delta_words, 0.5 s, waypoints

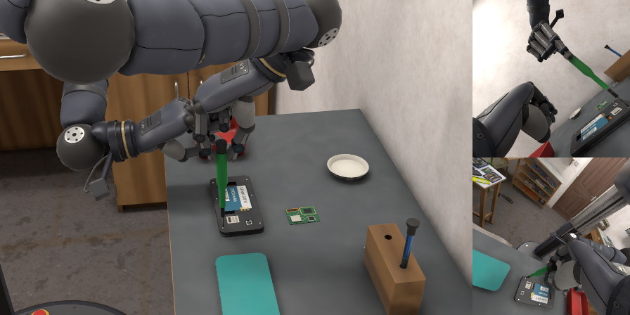R -23 466 712, -4 100 4, -100 -4 1, 2, tips 17 35 124, 17 59 125, 6 45 63, -10 43 56, -22 42 50. L -24 527 822, 85 49 19, -51 86 6, 0, tips 21 -44 80, 18 -48 125, 6 -43 74, -10 -40 67, -22 -39 60. Base. Camera 1489, 0 56 83, 100 1 0

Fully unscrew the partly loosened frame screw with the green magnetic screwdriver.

R up 4 near 1 cw 1 close 2t503522491i502478490m500500500r500499500l500500500 L right 1t500500499i500500500m500500500r500500500l500500500 B500500500
